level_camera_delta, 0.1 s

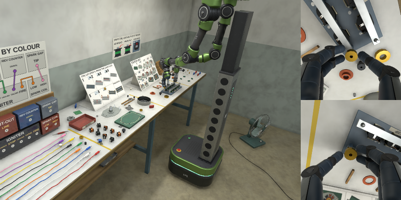R 334 846 2220, 0 100 -1, -4 -1 -100, 25, tips 0 -24 146, 12 19 146, -12 18 146. L 219 846 2023, -1 100 1, 40 2 -92, 25, tips 0 23 146, 12 -20 146, -12 -19 146. Base. Camera 914, 4 45 89, 100 -9 0

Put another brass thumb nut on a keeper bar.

R499500500500426501510t500496500i500506500m500507500 L500499500500424499510t500504499i500496500m500494500 B500500500
